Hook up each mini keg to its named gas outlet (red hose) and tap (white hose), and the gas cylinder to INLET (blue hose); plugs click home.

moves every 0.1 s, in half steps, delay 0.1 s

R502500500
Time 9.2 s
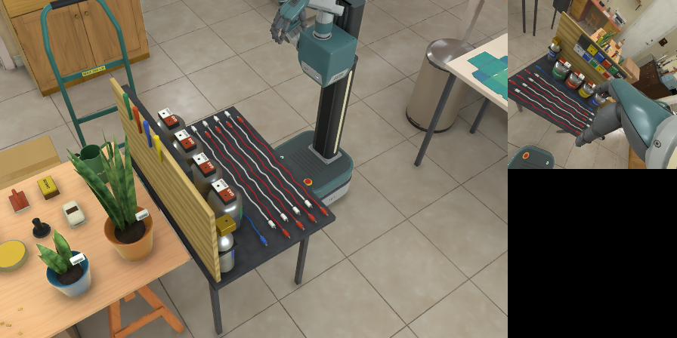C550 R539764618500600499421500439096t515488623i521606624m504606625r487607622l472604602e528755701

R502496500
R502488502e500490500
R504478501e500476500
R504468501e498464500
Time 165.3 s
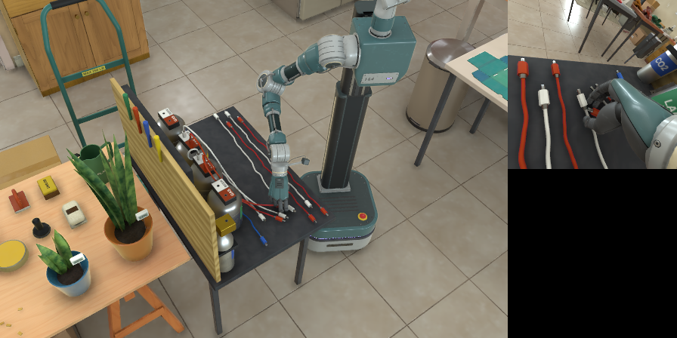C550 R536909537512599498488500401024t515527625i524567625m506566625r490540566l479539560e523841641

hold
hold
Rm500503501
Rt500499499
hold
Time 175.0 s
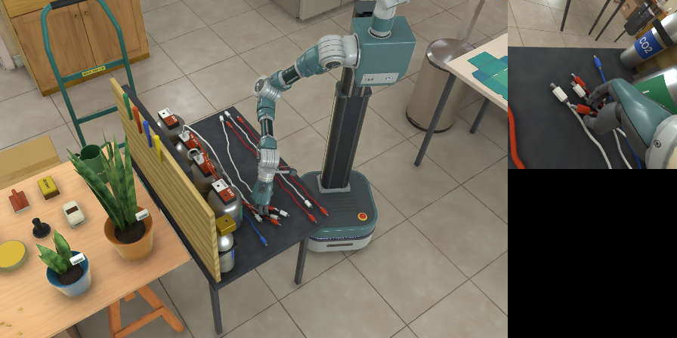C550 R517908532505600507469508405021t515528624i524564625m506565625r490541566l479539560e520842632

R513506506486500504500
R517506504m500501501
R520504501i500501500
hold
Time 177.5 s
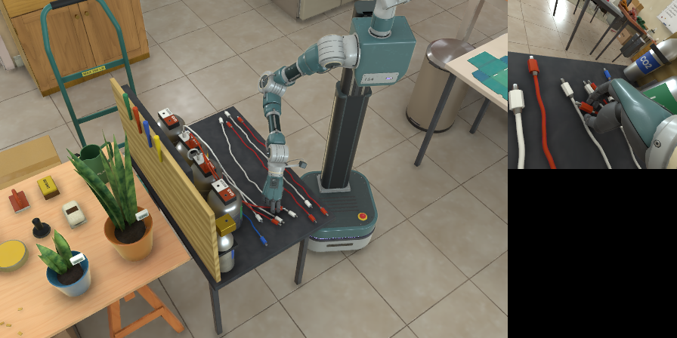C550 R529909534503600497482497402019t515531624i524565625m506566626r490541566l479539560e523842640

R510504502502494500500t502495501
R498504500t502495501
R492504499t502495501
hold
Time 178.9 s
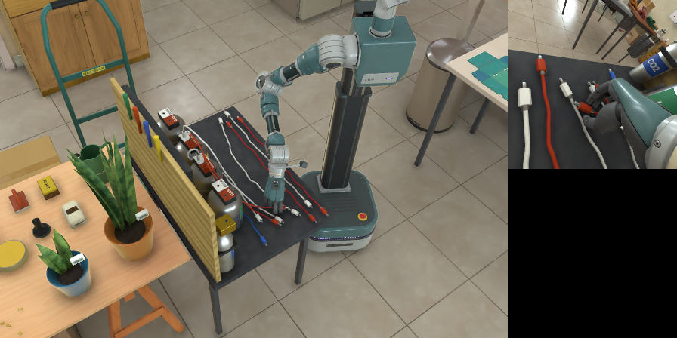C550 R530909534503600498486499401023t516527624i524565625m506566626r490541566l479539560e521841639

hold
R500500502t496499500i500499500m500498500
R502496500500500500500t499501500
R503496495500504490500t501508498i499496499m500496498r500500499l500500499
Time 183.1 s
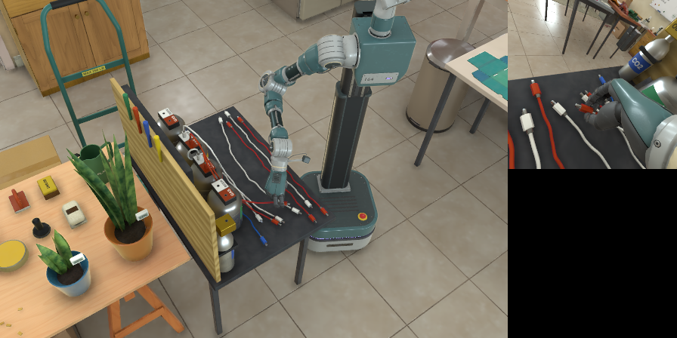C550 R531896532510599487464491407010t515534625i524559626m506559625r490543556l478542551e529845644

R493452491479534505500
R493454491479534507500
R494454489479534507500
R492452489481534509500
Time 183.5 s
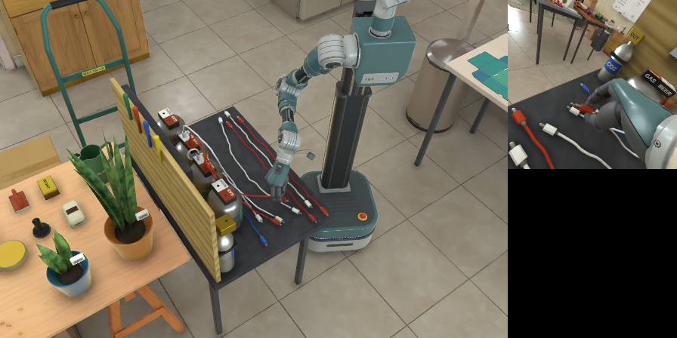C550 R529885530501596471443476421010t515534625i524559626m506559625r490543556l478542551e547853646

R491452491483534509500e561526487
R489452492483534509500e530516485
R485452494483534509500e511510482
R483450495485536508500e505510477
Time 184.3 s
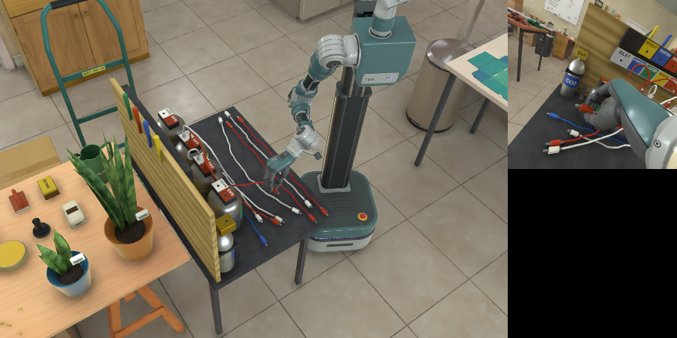C550 R521865527473586457418456463010t515534625i524559626m506559625r490543556l478542551e555859638

R473436498491538505500e516518433
R470438503492540503500e519518426
R464438505494540501500e498508423
R457440511496540499500e490502423
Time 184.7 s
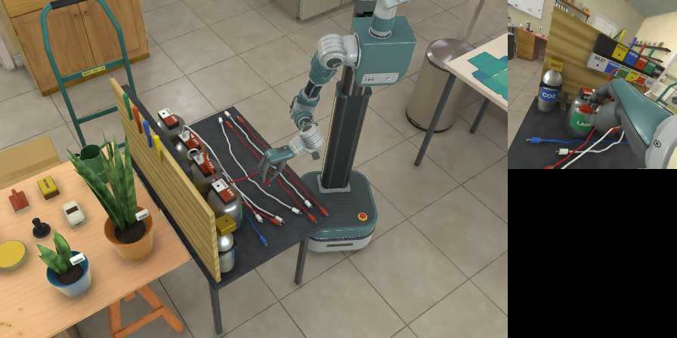C550 R515852527459583462412453490010t515534625i524560626m506559625r490543556l478542551e556862625

R450440518497538496500e490498423
R445444525497538492500
R440446529497538490500e508496420
R435450536496538488500e512492419
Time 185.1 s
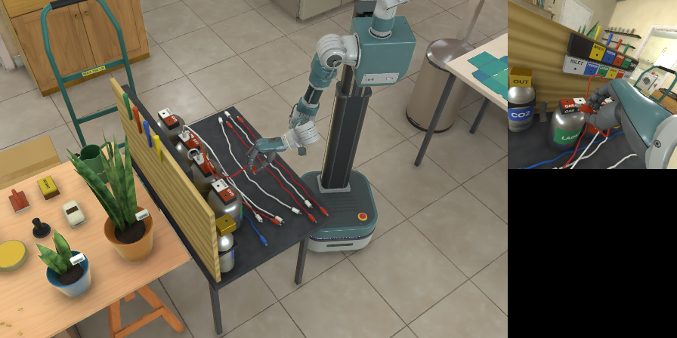C550 R502839532454584473411458520010t515534625i524560626m506559625r490543556l478542551e555862604

R431456541496536484500e500486423
R424462548495534483500e498482423
R419468555493534481500e504478419
R418476559491532479500e500472419
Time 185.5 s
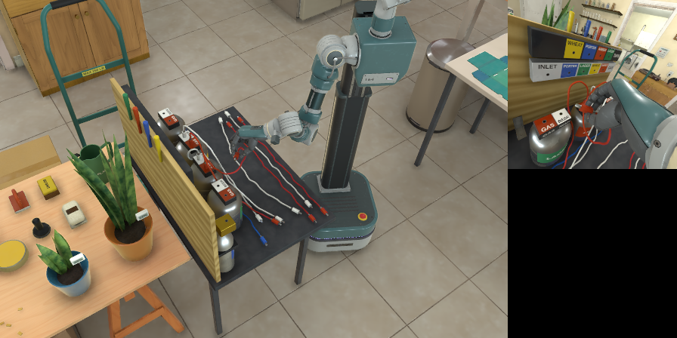C550 R486832542460589481415471543010t515534625i524560626m506559625r490543556l478542551e556858587

R414484562489530479500e497464415
R409490564487530480500e491454412
R407496565487530480500e465452430
R407502565485530480500
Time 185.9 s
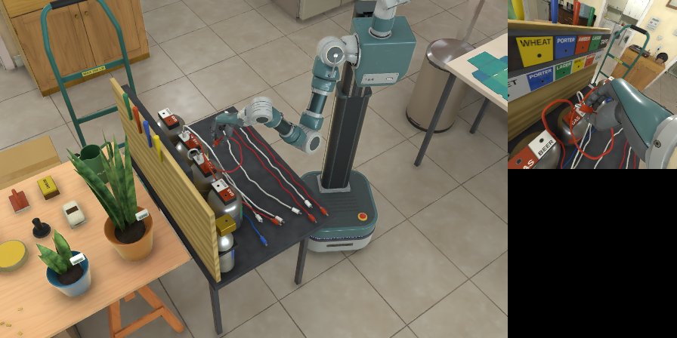C550 R468830554471593480423490563010t515534625i524560626m506559625r490543556l478542551e553849571

R403506565483530480500
R402514561481528483500
R403526553479528485500
R403538543480530489500
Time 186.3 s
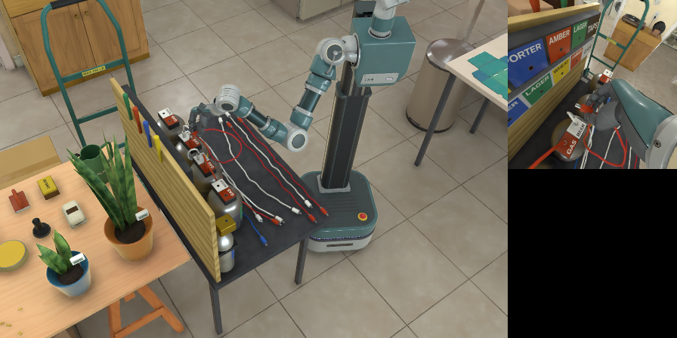C550 R450833565479594473435507576010t515534625i524560626m506559625r490543556l478542551e542842567

R404546535482532491500e433460510
R425538524489526494500
R464518514
hold
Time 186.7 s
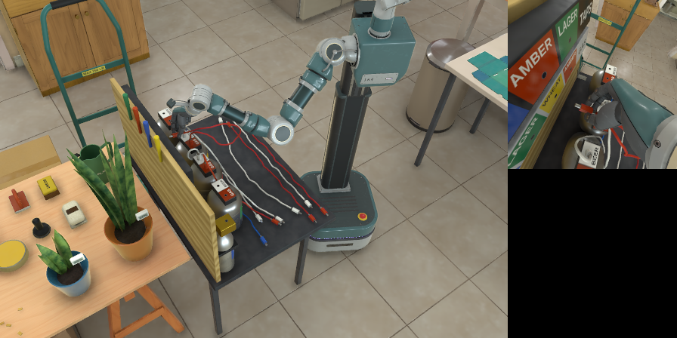C550 R432842570480592467452520585010t515534625i524560626m506558625r490543556l478542551e528833568

R504496501
hold
hold
hold
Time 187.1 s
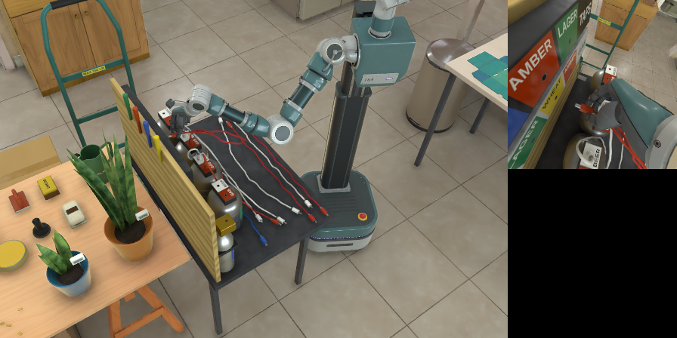C550 R432842570479592467452519586010t515534625i524560626m506558625r490543556l478542551e528833568

hold
hold
hold
hold
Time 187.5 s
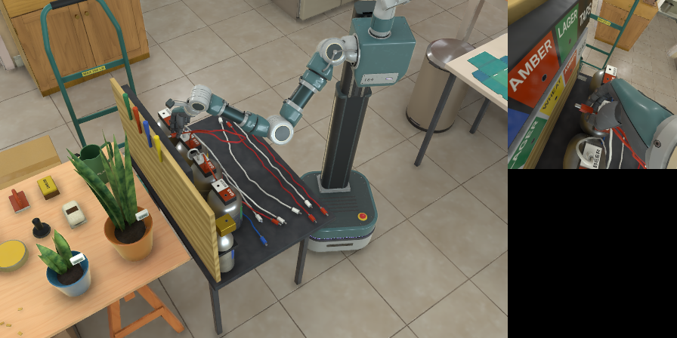C550 R432842570479592468452519586010t515534625i524560626m506558625r490543556l478542551e528833568

hold
hold
hold
hold
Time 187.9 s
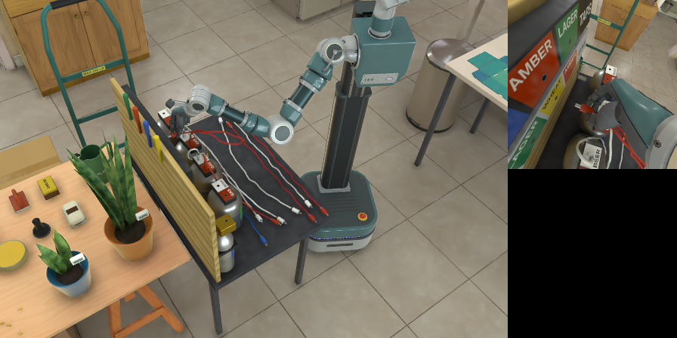C550 R432842570479592468452519586010t515534625i524560626m506558625r490543556l478542551e528833568

hold
hold
hold
hold
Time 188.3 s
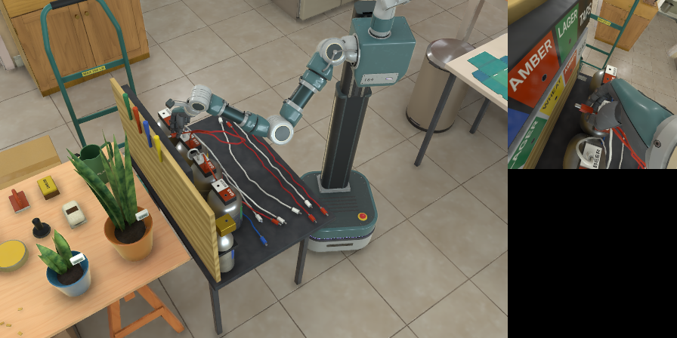C550 R432842570479592468452519586010t515534625i524560626m506558625r490543556l478542551e528833568

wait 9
R501498504
hold
hold
R503498504
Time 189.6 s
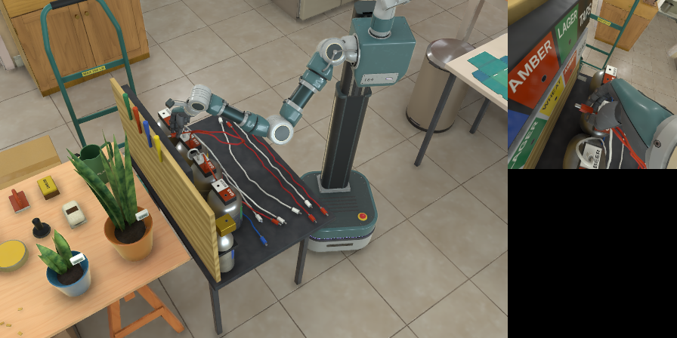C550 R432842570479592468452519586010t515534625i524560626m506558625r490543556l478542551e528833568

hold
hold
R489496494506500489500
R478494485513500478500
R469492484516500475500
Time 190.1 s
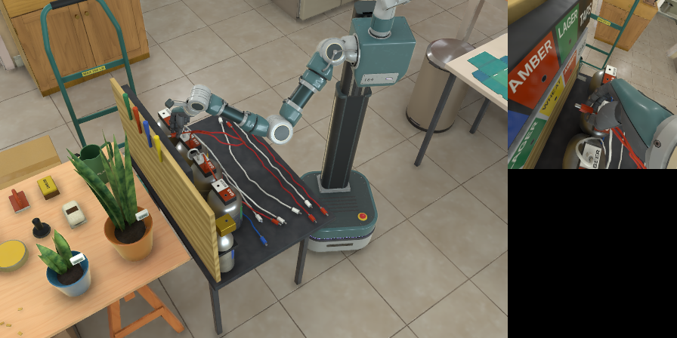C550 R431841570484594470453519586010t515534625i524560626m506558625r490543556l478542551e523829568

R471494484515500478500
R476494486510500484500
R480494489505498491500
R489496496
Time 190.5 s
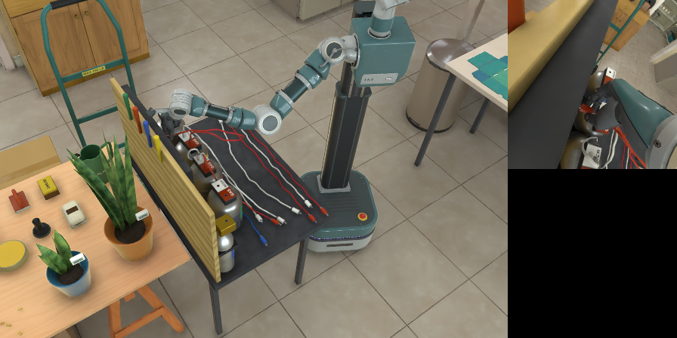C550 R426841566497598479455518588010t515534625i524560626m506558625r490543556l478542551e516820569

hold
hold
hold
hold
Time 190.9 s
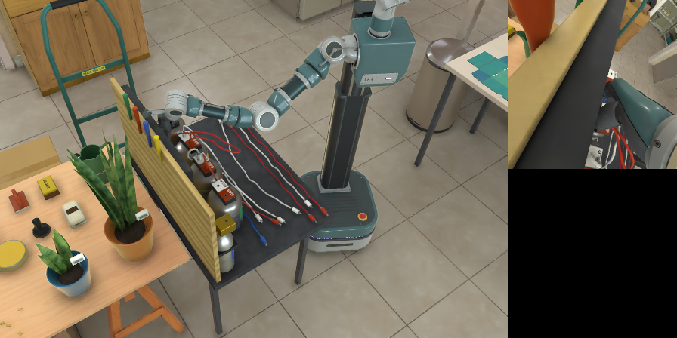C550 R424841565499598480455518587010t515534625i524560626m506558625r490543556l478542551e514817569

hold
hold
R498498498
R491500495
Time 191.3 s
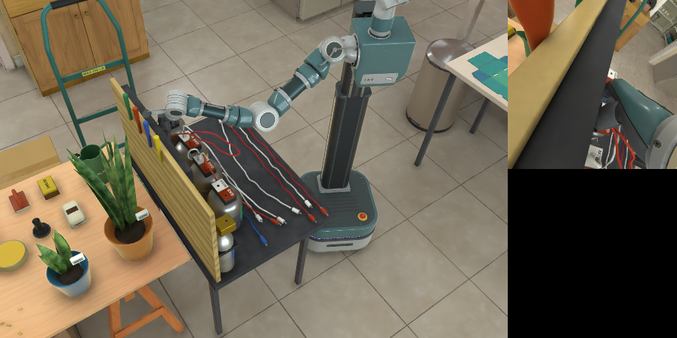C550 R424841565499598479455518587010t515534625i524560626m506558625r490543556l478542551e514817569

R489498494
R491496495
hold
hold
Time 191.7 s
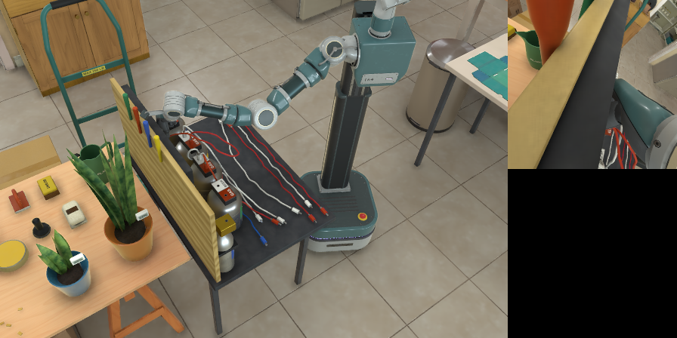C550 R422840564499598480455518588010t514534625i524559626m506559625r490543556l478542551e512815569

hold
hold
R497498492
R497498490
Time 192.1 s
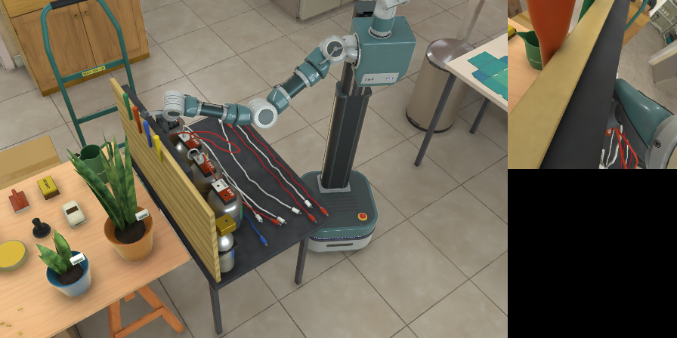C550 R422841564499598480455518588010t513534625i524559626m506559625r490543556l478542551e512814569

R495502493
R493506495
R491502497
R491496497
